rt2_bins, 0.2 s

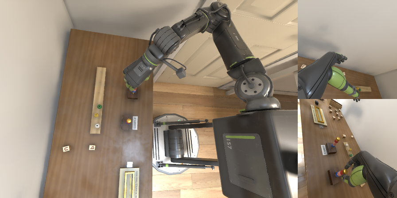R 405 -284 107, 1 0 -100, 77 64 0, 10, tips 15 29 124, 16 62 126, 7 45 70, -9 41 62, -22 41 56. L 591 108 259, -1 -95 -30, -97 -7 24, 96, tips 15 12 123, 21 -106 124, 4 -106 125, -13 -107 122, -28 -104 102. Camera 480 -100 662, -22 -22 -95, -98 5 21

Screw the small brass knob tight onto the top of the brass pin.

0 128 128 128 128 128 128 244 121 132 128 134 124 128 128 128 128 128 128 128 128 128 128 128 128 128 128 128 128 0 128 128 128 128 128 128 128 128 128 128 128 128 128 128 128
